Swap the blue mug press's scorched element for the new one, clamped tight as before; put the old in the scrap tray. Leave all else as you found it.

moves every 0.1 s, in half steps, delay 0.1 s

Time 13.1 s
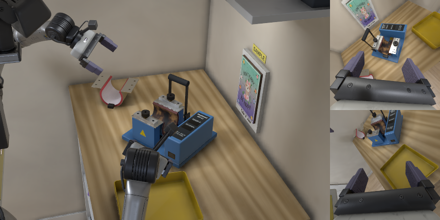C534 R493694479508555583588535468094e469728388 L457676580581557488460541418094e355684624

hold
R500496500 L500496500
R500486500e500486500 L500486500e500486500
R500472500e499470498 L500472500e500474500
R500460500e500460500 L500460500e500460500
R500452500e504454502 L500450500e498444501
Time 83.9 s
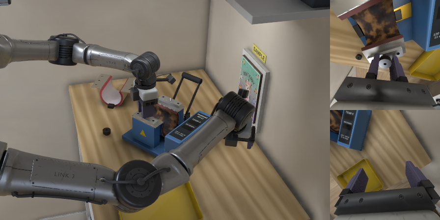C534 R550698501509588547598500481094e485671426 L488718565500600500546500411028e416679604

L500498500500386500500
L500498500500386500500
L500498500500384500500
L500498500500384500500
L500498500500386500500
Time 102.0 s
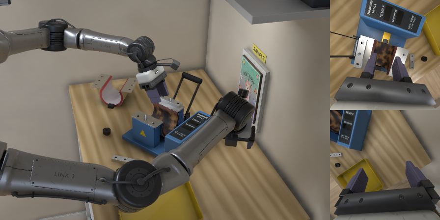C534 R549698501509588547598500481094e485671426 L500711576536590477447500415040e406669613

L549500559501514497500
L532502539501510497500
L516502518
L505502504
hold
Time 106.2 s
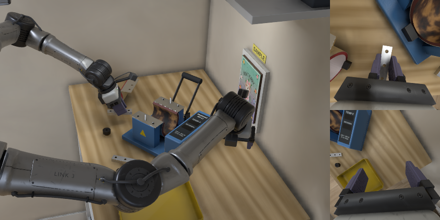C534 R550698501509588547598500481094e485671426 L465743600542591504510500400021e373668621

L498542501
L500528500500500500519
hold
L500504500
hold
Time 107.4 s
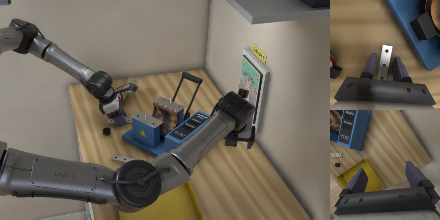C534 R550698501509588547598500481094e485671426 L465751600542591504510500400040e375673620

L508416495500506500500
L527408483500516500500
L546412471500526500488
L565428456499538498500
L577444446499548498500
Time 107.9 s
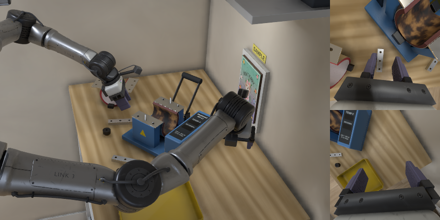C534 R549698501509588547598500481094e485671426 L471729597542591499498500400040e376665622

L584454442500552500500
L585456443500552500500
L582460446499550498500
L570464450499546498500
L553472461501534497500
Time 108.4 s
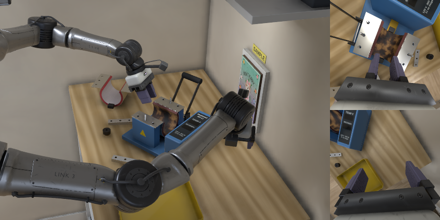C534 R550697501509588547598500481094e485671426 L491716583538590481457500410028e398669616

L534482476502522499500
L515494490500510500500
L505498497
L500500500500500500500
hold
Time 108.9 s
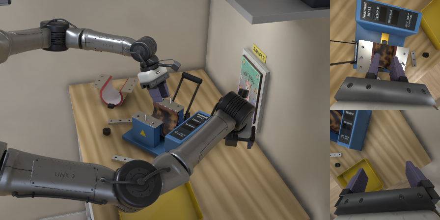C534 R550697501509588547598500481094e485671426 L501711576534590472437500422028e408669612

L501504502
L499518503
L498536501
L500552500
L500558500
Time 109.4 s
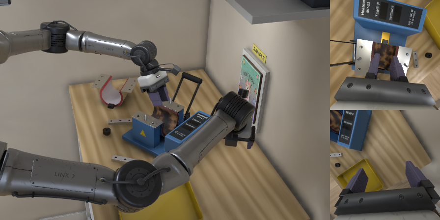C534 R550697501509588547598500481094e485671426 L501715576533590473437500422028e407671612

L498552501
L498542501499500498528
L500524500
hold
hold
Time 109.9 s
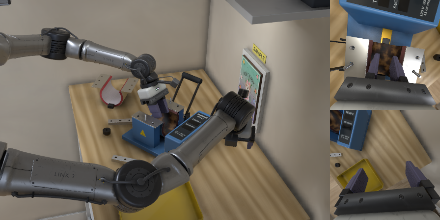C534 R549698501509588547598500481094e485671426 L501728576534590472437500422029e407676610

hold
hold
hold
hold
L500498500
L500482500
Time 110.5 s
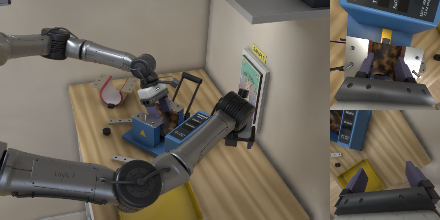C534 R550697501509588547598500481094e485671426 L501727576534590472437500422053e407676610

L501466502e503478508
L501458502
L501460502
L500474500
hold
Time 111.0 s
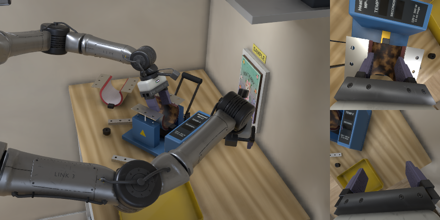C534 R549697501509588547598500481094e485671426 L501719576534590472437500422053e407672612

hold
hold
L500480500
L500458500
L501428502
L501406497
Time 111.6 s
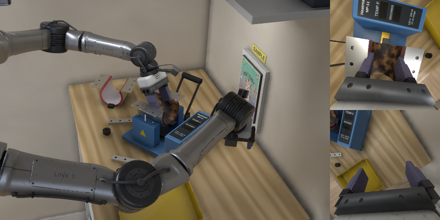C534 R549698501509588547598500481094e485671426 L501715576534590472437500422053e407670612

L500402481
L499414458
L499456427
L500496403
L498522390500500500500
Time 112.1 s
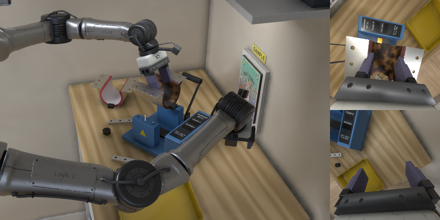C534 R549698501509588547598500481094e485671426 L501693570534590472437500422053e411663612

L498530390
L498534390
L498536390
L498534390
L497532391e551520446
